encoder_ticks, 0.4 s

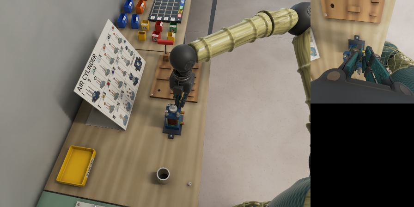R joints 130 51 68 113 -64 -90 -40, 634 -222 143, 0 0 -100, -99 -13 0, 11. Torso joints 453. Base. Camera 403 276 921, 33 -46 -83, -86 -51 -7
3529,2633,2820,3338,1324,1020,1587,11,453,0,0,2048

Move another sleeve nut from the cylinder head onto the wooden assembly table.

3560,2621,2823,3327,1356,1004,1628,0,453,0,0,2048
